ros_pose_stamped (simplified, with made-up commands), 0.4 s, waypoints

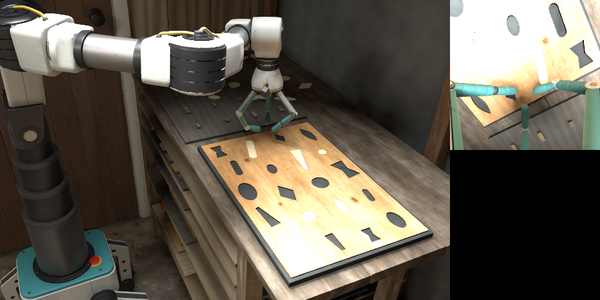R 599 -256 35, 2 -4 -100, -45 89 -4, 35, tips 0 -24 167, 21 12 168, -21 12 167. Base. Camera 32 -1200 716, 35 75 -56, 91 -42 0
pose: {position: {x: 0.5993, y: -0.2556, z: 0.0348}, orientation: {x: -0.231, y: 0.973, z: -0.021, w: 0.005}}
gripper: {position: 0.0353}
thumb: {thumb_x: 0.0000, thumb_y: -0.0240, thumb_z: 0.1675}
index: {index_x: 0.0206, index_y: 0.0120, index_z: 0.1677}
middle: {middle_x: -0.0209, middle_y: 0.0122, middle_z: 0.1675}
base: {forward: 0.0000, left: 0.0000, turn_left: 0.000}

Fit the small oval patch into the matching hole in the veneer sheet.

pose: {position: {x: 0.5870, y: -0.0895, z: 0.0346}, orientation: {x: -0.222, y: 0.975, z: -0.015, w: 0.004}}
gripper: {position: 0.0355}
thumb: {thumb_x: 0.0000, thumb_y: -0.0238, thumb_z: 0.1675}
index: {index_x: 0.0208, index_y: 0.0122, index_z: 0.1678}
middle: {middle_x: -0.0210, middle_y: 0.0123, middle_z: 0.1674}
